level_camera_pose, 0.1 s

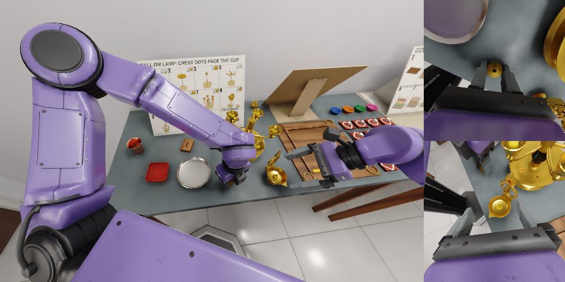R 246 394 195, -64 77 10, 15 0 99, 94. L 62 483 198, 0 100 0, 85 0 52, 33. Base. Head 18 52. Camera 496, 0 79 62, 100 0 0
R562599299436577510515500599094 L515621299500600500585500552033 B500500500 E500500

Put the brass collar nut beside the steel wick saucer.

R561599299 L516621299500600500585500552056 E501499
